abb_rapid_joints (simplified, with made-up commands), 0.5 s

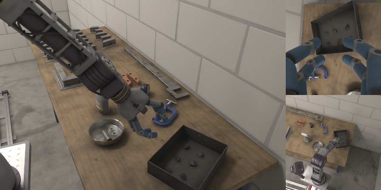R joints 0 6 135 98 -8 63, 738 -35 1135, 61 -14 -78, -77 -32 -55, 37, tips 18 -29 147, 18 24 147, -18 24 147, -18 -25 147. Torso joints 498. Base. Camera 504 -559 1623, 29 78 -55, 94 -34 0
MoveAbsJ [0.1,5.5,135.1,98.4,-8.0,62.7], v10, fine, tool0;
g_MoveTo 37.0;
Set_thumb [18.4,-28.5,147.1];
Set_index [18.4,24.5,147.1];
Set_middle [-18.4,24.5,147.1];
Set_ring [-18.4,-24.7,147.1];
Set_torso [497.6];
Set_base [0.0,0.0,0.0];

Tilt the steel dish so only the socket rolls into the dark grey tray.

MoveAbsJ [-15.2,9.8,136.9,109.2,-18.4,83.3], v300, fine, tool0;
g_MoveTo 31.6;
Set_thumb [18.4,-23.7,146.9];
Set_index [18.4,24.2,146.9];
Set_middle [-18.4,24.2,146.9];
Set_ring [-18.4,-24.4,146.9];
Set_base [0.0,0.1,0.0];
